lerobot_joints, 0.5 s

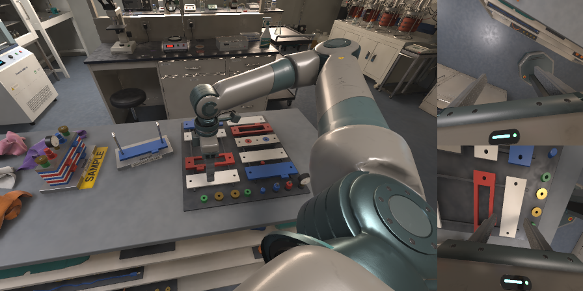R joints 105 65 -113 130 88 -78 8, 451 -330 74, 0 0 -100, -83 55 0, 73. L joints 136 68 -95 121 -54 112 -121, 385 377 381, -1 -1 -100, 0 -100 1, 128. Torso joints 706. Base. Head -43 42. Camera 114 -58 577, 54 -51 -68, -69 -73 0
{"right_j1.pos": 104.9, "right_j2.pos": 64.7, "right_j3.pos": -113.4, "right_j4.pos": 130.5, "right_j5.pos": 88.2, "right_j6.pos": -78.3, "right_j7.pos": 8.4, "right_grip.pos": 57, "left_j1.pos": 135.8, "left_j2.pos": 68.3, "left_j3.pos": -94.9, "left_j4.pos": 120.8, "left_j5.pos": -54.1, "left_j6.pos": 112.3, "left_j7.pos": -120.8, "left_grip.pos": 100, "t1.pos": 705.7, "forward.pos": 0.0, "left.pos": 0.0, "turn_left.pos": 0.0, "pan.pos": -43.3, "tilt.pos": 42.4}

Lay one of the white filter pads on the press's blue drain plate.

{"right_j1.pos": 104.2, "right_j2.pos": 64.8, "right_j3.pos": -113.6, "right_j4.pos": 130.6, "right_j5.pos": 87.6, "right_j6.pos": -77.9, "right_j7.pos": 8.6, "right_grip.pos": 57, "left_j1.pos": 135.8, "left_j2.pos": 68.3, "left_j3.pos": -94.9, "left_j4.pos": 120.9, "left_j5.pos": -54.1, "left_j6.pos": 112.3, "left_j7.pos": -120.8, "left_grip.pos": 100, "t1.pos": 705.7, "forward.pos": 0.1, "left.pos": 0.0, "turn_left.pos": 0.0, "pan.pos": -43.2, "tilt.pos": 42.3}
